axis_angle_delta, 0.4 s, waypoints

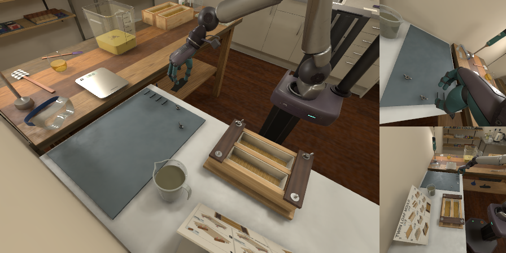R 434 -433 180, -1 0 -100, 90 -44 -1, 28, tips 15 25 125, 24 69 126, 6 68 125, -10 40 66, -22 39 59. Base. Camera 946 -46 625, -55 -35 -76, -59 81 5

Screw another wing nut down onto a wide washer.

position: 0.7 -0.9 -15.7; rotation: -0.04 -0.24 0.97 4.0; gripper: 2.9; thumb: 0.0 0.0 0.0; index: 0.0 -0.1 0.0; middle: 0.0 0.0 0.0; ring: 0.0 0.0 0.0; little: 0.0 0.0 0.0
base: 0.0 0.0 0.0
